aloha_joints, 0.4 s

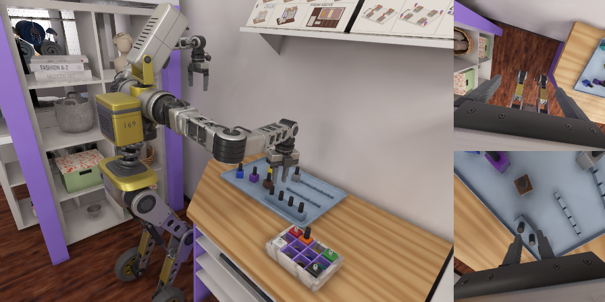R joints 95 100 -98 105 -92 87 122, 307 -511 103, 0 0 -100, 89 -45 0, 30. L joints 128 30 -98 97 -56 97 -114, 391 101 335, 0 0 -100, 0 -100 0, 110. Torso joints 378. Base. Camera -452 -981 628, 64 64 -43, 72 -69 5
[2.238, 0.526, -1.716, 1.689, -0.978, 1.700, -1.981, 1.00, 1.652, 1.742, -1.706, 1.838, -1.601, 1.521, 2.132, 0.27, 0.378, 0.000, 0.000, 0.000]

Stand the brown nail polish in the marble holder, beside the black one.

[2.238, 0.526, -1.716, 1.690, -0.978, 1.700, -1.981, 1.00, 1.613, 1.551, -1.692, 1.900, -1.592, 1.492, 2.365, 0.27, 0.378, 0.000, 0.000, 0.000]
